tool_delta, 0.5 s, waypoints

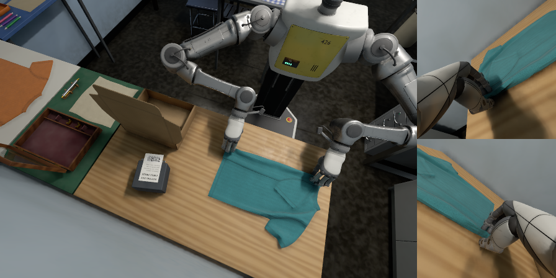R 114 791 336, -8 98 -20, -36 -21 -91, 18, tips 16 34 134, 25 67 135, 6 68 135, -11 68 131. L 459 792 199, -8 98 -20, 36 22 91, 17, tips 16 -34 134, 25 -67 135, 6 -67 135, -11 -67 131. Base. Camera 812, 1 90 43, 100 -1 0

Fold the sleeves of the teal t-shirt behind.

R500480491513499500509t499494500i500505500m500505500r500506500 L500519491487500500511t499506500i500493500m500494500r500493500 B500500500
